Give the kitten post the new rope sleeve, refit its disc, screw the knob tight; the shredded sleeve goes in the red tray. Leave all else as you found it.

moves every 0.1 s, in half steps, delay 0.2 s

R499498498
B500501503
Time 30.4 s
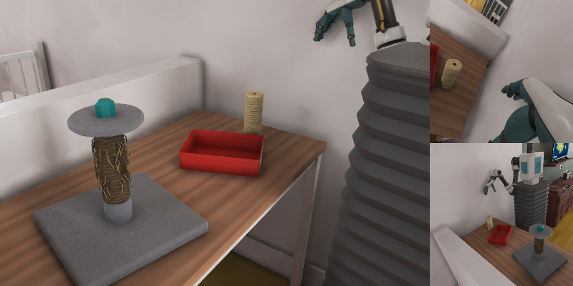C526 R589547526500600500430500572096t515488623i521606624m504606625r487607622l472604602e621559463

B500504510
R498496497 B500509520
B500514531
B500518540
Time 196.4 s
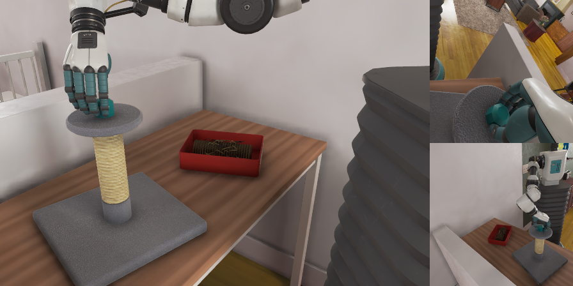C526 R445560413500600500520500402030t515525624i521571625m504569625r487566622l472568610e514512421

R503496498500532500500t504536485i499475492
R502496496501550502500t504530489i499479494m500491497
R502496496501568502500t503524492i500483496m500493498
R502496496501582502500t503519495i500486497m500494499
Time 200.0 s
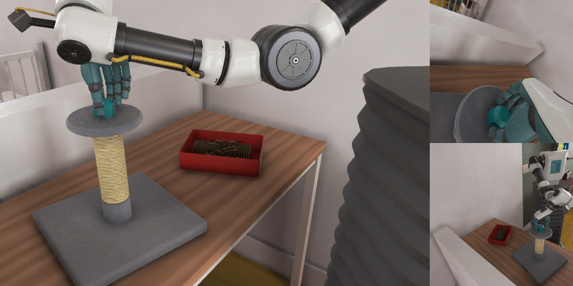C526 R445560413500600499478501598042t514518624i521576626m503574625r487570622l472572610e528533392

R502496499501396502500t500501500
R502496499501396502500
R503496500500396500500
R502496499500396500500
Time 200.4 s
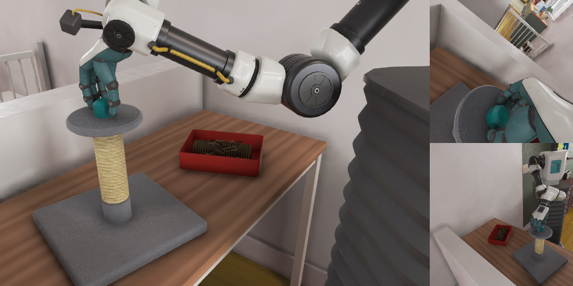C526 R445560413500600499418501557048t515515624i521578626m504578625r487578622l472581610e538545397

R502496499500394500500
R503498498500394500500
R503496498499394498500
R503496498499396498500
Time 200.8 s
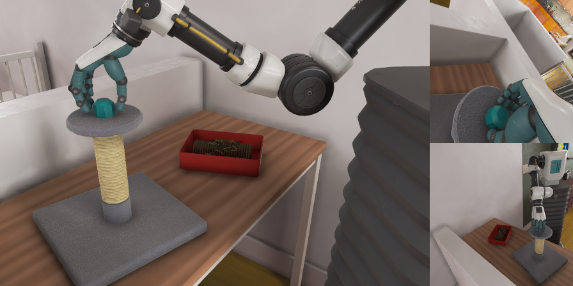C526 R445560413500600500401500486048t515516624i521578626m504578625r487578622l472581610e539547412

R503494500499396498500
R503496500499396498500
R502496499499398498500t500506500i500493500m500495500r500494500l500496500
R503496498497408500500t500504499i500497499m500499500r500495500l500494500
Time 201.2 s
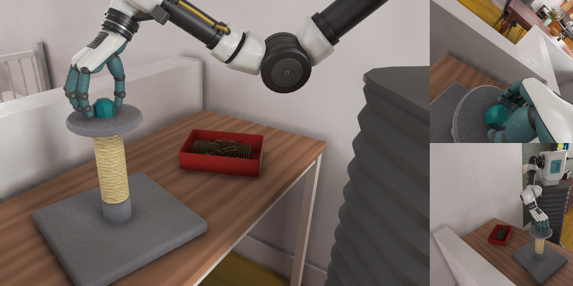C526 R445560413500600501437501422048t515516624i521578626m504578625r487578622l472581610e532539425

R503494498498422501500t501519496i500490498m500495499r500495500l500494500
R504494499500440500500t500504500i500494500m500496500r500495500
R504494499500456500500t500496501i500497501r500495500l500496500
R505494497500472500500i500502500m500496501r500495500l500496500
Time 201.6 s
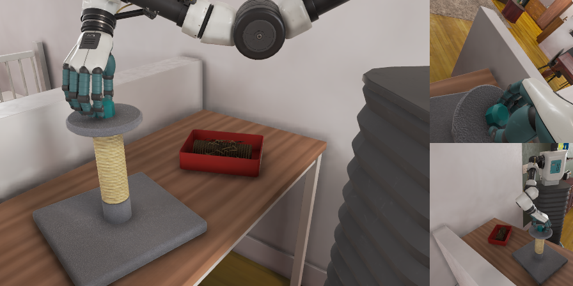C526 R445560413500600500503500400035t516524623i521572625m504574625r487573622l472575610e517519422

R506496498503484500500m500496500l500496500
Rt500499500m500495500
R504496499500502500500t501517497i500489499m500497499r500499500l500497500
R503496500500518500500t503535489i499480495m500493497r500499500
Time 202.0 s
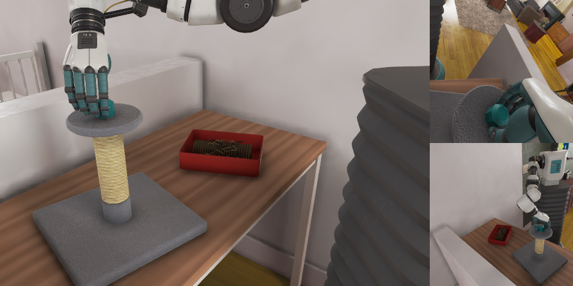C526 R445560413500600500521500402038t515519624i521573625m504570625r487567622l472571610e514512420

R503496500500534500500t505545480i499474492m500489495
R503496498500538500500t504536486i499478493m500490496
R503496498500530500500i499477493m501488496r500498500l500498500
R502496496501530502500t505530489i499479494m501489497
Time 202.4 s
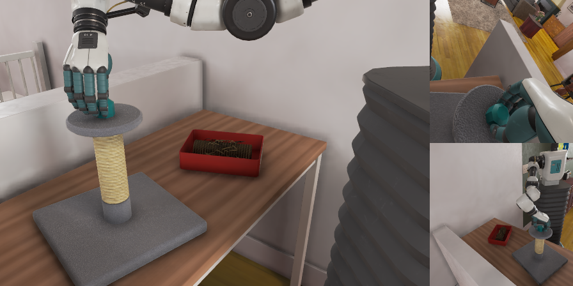C526 R445560413500600500510500400030t514525624i521571625m504569625r487566622l472568610e516517422

R502496496501538502500t505524493i499482496m501491498
R502496496500532500500t505521494i499484496m500493498
R503496498500516500500t505519495i499486497m500494498
Rt505516496i499488497m500495498
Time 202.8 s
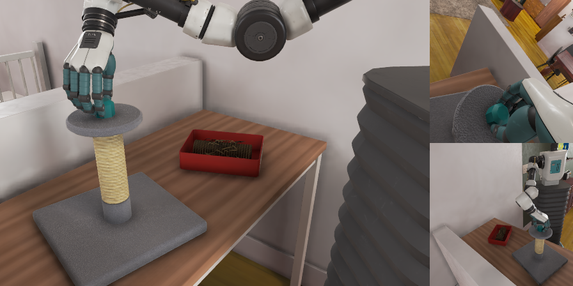C526 R445560413500600500485500401030t513525624i521571625m504569625r488564622l472566610e522527425

Rt504514497i499489498m501496499
R503496498
R503496498500504500500t504518495i499488497
R503496498500518500500t504520495i499487497m500495499
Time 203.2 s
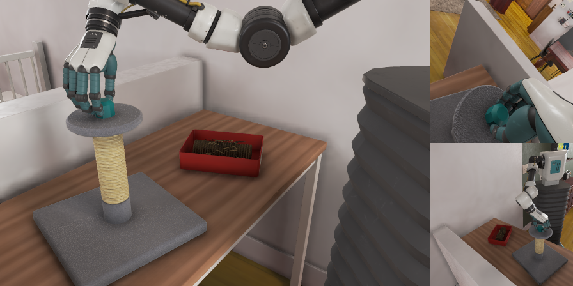C526 R445560413500600500478500402031t514524624i521571625m504568625r488564622l472566610e523529425

R503496498501536502500m500495498
R503496498501554502500t504521494
R503496498500562500500
R503496498500558500500t504522494i499486496
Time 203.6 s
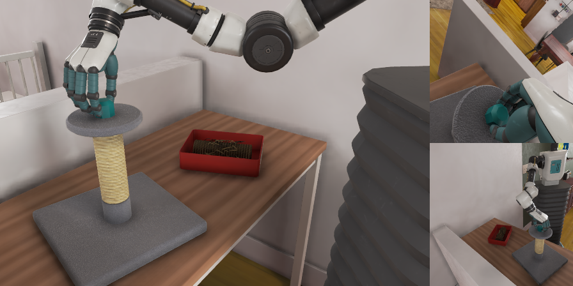C526 R445560413500600500466500406031t515524624i521570626m504568625r488564622l472566610e526532426

R502496496500544500500t505522494
R502496496500524500500t505525492i499484495m501494498
Rt506528491i499482495m501493498
Rt506530490i499481495m501492498
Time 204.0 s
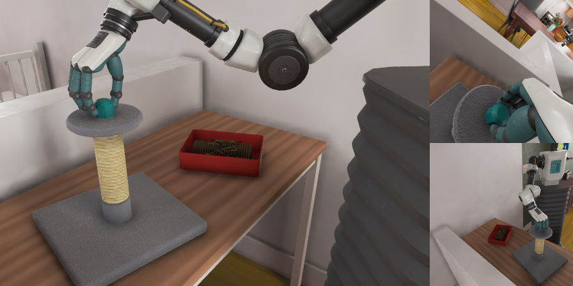C526 R445560413500600499433500426030t514524624i521570625m504568625r488564622l472566610e533540425

Rt506530489
Rt506529490
R502496496501510502500
R502496496503528500500t505526491i499482495m500493497
R502496496502546499500t505525492i499484495m500494497
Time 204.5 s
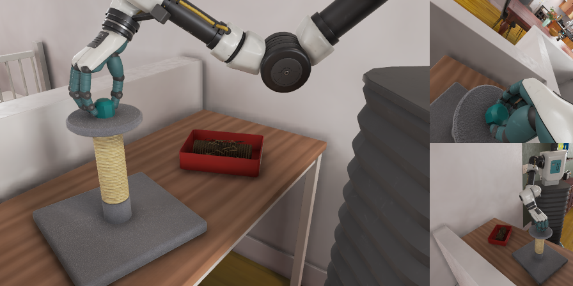C526 R445560413500600499430499429030t515525624i522570626m504568625r488564622l472566610e534541425

R502496496500560500500t504523493i499484496m500495498
R502496496500562500500t505522494i498485496
R502496496500552500500t505523493
R499496496502534499500
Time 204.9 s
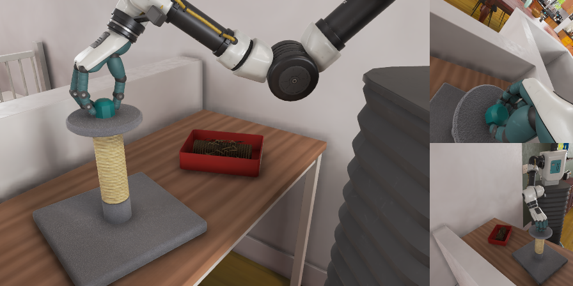C526 R445560413500600500412500452030t515524624i522570625m504568625r488564622l472566610e537545420

R500496497502516499500
hold
Rt506525492i500484495
hold
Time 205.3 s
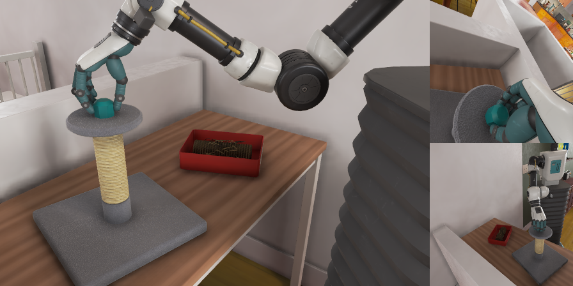C526 R446560413500600500403500476030t515524624i520570625m504568625r488564622l472566610e539547415

R499496496501504502500t506526492
R501496494501518502500i499483496
R501496494500536500500t506527491
R499496496500554500500t506527491i499483495
R499496496500562500500
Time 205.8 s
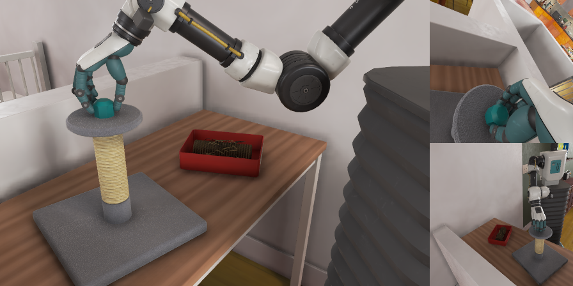C526 R446560413500600500401500485030t515524624i521570625m504568625r488564622l472566610e540548412

R499496496502558499500t507526492i498484495
R499494496502546499500
R500494497502526499500t510525493i498485496
Rt511524493
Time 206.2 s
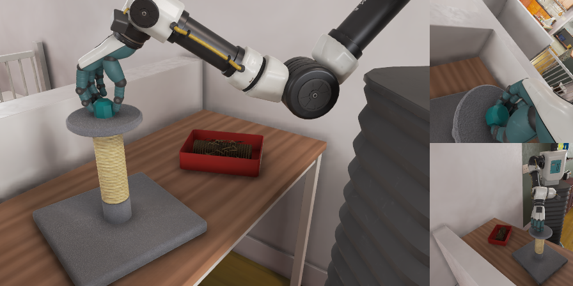C526 R446560413500600499403500525030t512524624i521569625m504568625r488564622l472566610e540547403

hold
Ri499486496
Rt511523493m500496499
R499494496500508500500
R499494496500516500500
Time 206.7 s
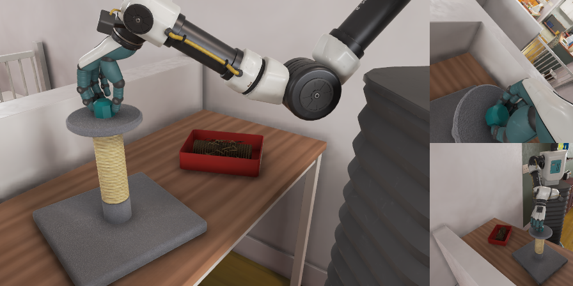C526 R446560413500600500405500531030t512524624i521570625m504568625r488564622l472566610e540547402

R499494496500524500500
R499494496500526500500t512524493
R499494496500520500500
hold
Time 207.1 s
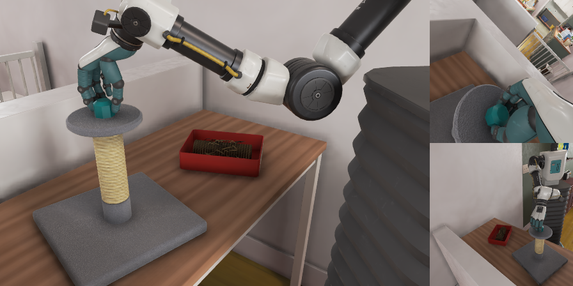C526 R446560413500600500408500540029t512524624i521569625m503567625r488564622l472566610e540546400

hold
Rt512522493
R499494498500498500500t506511498i499493499m500498500
R499494498500494500500t500499500i500501500m500501500
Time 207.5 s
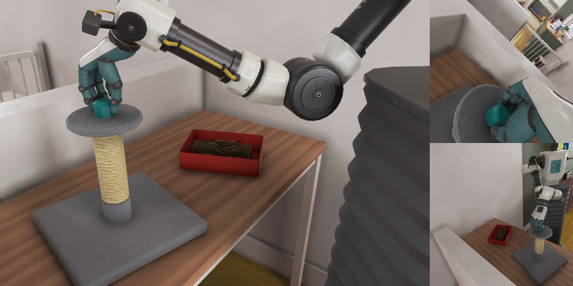C526 R446560413500600499412500547029t512524624i521569625m503567625r488564622l472566610e540546399

Rt500498500i500503500m500503500r500503500l500503500
R500492497t500501500i500501500m500501500r500501500l500501500
R500482497t501499500i500502500m500502500r500503500l500503500
R504468499t501499500i500502500m500502500r500503500l500503500
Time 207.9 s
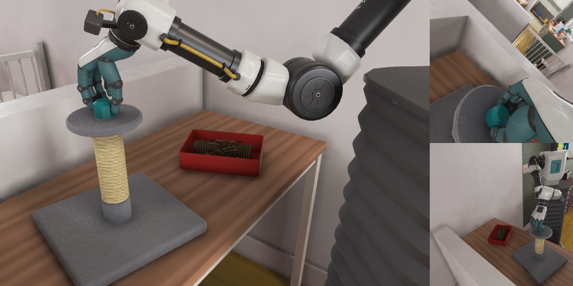C526 R445560413500600499410500545034t512521624i521571625m503569625r487566622l472567610e540546399

R510452503502498499500t502486499i500514500m500514500r500519500l500520499
R520446510502494499500t503473499i500526500m500525500r500528500l498527497
R543450526500484500500t502475500i500524500m501526500r500525500l500523496
R566462541500476500500t501486500r500517499l502511497
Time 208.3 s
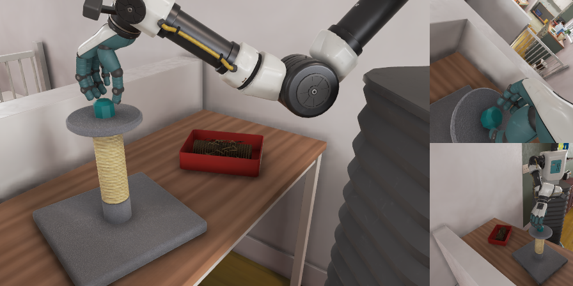C526 R446553413500600500410500544050t513514624i521580626m503578625r487577622l472580610e538545399

R582466549500472500500l502505498
R586466551500470500500l501503498
R578470547500472500500r500501500
R565474539499476498500
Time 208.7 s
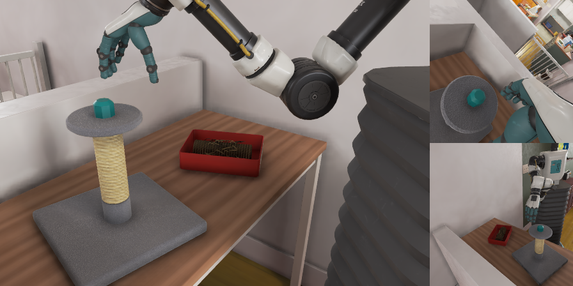C526 R462545423499600500403499526090t515494624i521599625m504599625r487599621l473598606e544550413

R546480526499482498500l499503499
R530486515500488500500
R516492506
hold
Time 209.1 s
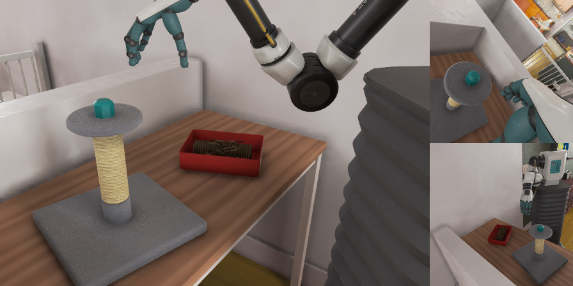C526 R472542430499600500401499512090t515494624i521599625m504599625r487600621l473597606e549552428

hold
hold
hold
hold
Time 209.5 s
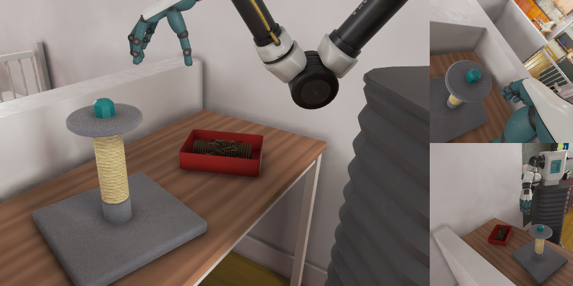C526 R473541430499600500401499511090t515494624i521599625m504599625r487600621l472599605e550552432

hold
hold
R502496496
hold
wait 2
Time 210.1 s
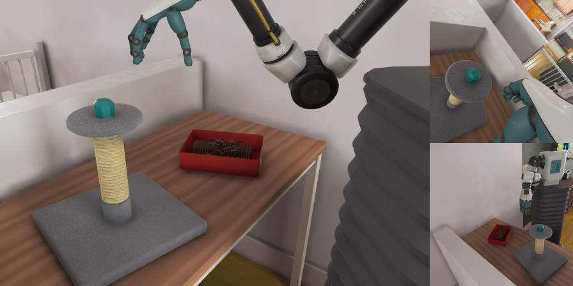C526 R473541430499600500401500511090t515494624i521599625m504599625r487600621l472599605e550552432

hold
hold
hold
hold
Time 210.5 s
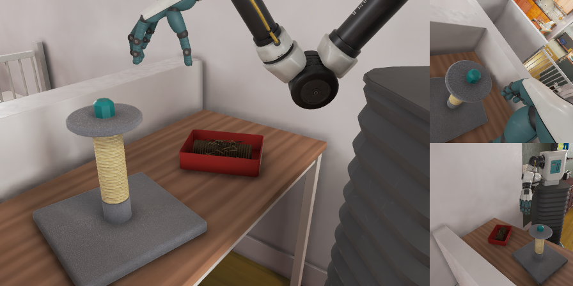C526 R473541430499600500401499511090t515494624i521599625m504599625r487600621l472599605e550552431

hold
hold
hold
hold
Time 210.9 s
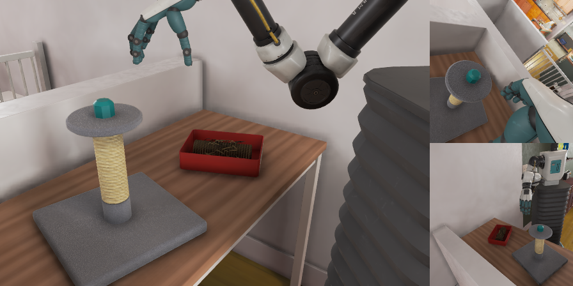C526 R473541430499600500401499511090t515494624i521599625m504599625r487600621l472599605e550552431

done
